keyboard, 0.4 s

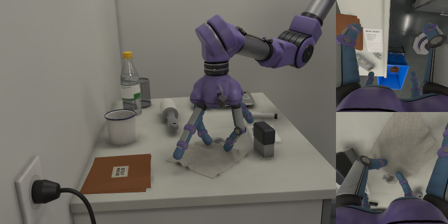R 106 383 881, 0 100 1, -70 0 72, 41, tips 0 -31 179, 145 0 158, 0 30 179, -146 0 157. L 543 221 403, 0 100 0, -77 0 64, 195, tips 0 110 179, 110 0 179, 0 -110 179, -110 0 179. Camera 408, -2 32 95, 100 6 0

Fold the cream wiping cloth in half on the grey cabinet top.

R> f3 s1
